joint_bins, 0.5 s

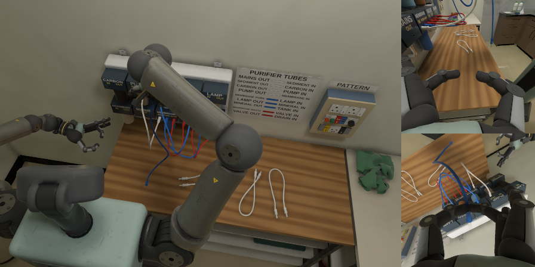R joints 157 25 -113 97 -75 52 95, 474 -88 577, 21 18 -96, 34 91 24, 0, tips 0 -10 129, 23 77 145, 0 7 131, -23 77 145. L joints 83 65 -111 91 -16 62 133, 508 203 204, -8 -96 -27, -99 11 -9, 27, tips 0 23 128, 23 -102 129, 0 -22 131, -23 -101 130. Torso joints 773. Base. Camera -133 -322 1329, 56 8 -83, 16 -99 2

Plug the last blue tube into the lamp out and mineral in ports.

119 48 91 41 139 157 164 0 128 128 128 128 128 128 128 128 128 128 128 128 101 121 148 116 143 131 165 56 128 128 128 128 128 128 128 128 128 128 128 128 129 128 128 128
